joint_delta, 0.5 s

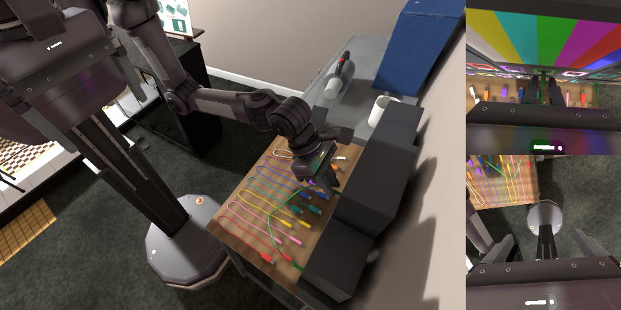R joints 155 16 -111 124 -50 50 -156, 308 -5 495, 0 0 -100, 0 -100 0, 110. L joints 5 4 3 99 -11 -69 10, 587 250 189, 56 1 -83, 2 -100 0, 18. Torso joints 874. Base. Camera 627 -61 676, -49 41 -77, 77 61 -16

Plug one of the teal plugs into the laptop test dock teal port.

R500500501501500500501500 L477492510549491474499500 B500500500
